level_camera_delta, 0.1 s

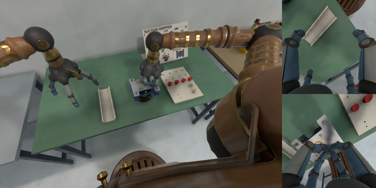R 60 590 480, 0 100 0, 44 0 -90, 19, tips 0 -19 177, 19 0 177, 0 20 177, -20 0 177. L -354 525 390, 0 100 0, 30 0 -95, 195, tips 0 110 179, 110 0 179, 0 -110 179, -109 0 179. Camera 770, 0 83 55, 100 0 0

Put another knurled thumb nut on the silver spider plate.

R500501500500500500485t500517490i475499484m501474484r526501484 L500500500t500499500i499500500m500501500r500500500
